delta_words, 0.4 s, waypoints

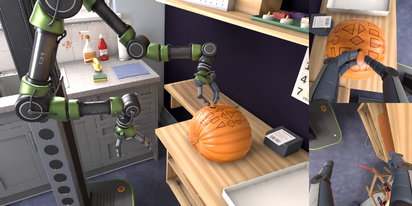R -97 711 771, 31 95 -2, 95 -31 0, 126, tips 0 -75 146, 12 74 147, -12 74 147. L 260 556 930, 31 85 -43, -91 13 -40, 13, tips 0 16 145, 12 -14 146, -12 -14 146. Base. Camera 778, 0 52 86, 100 1 0

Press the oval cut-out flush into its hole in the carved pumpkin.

R right 0 tipaway 0i500500500m500500500 L right 4 down 8 near 2 close 13t500493498i500506498m500508497 B500500500
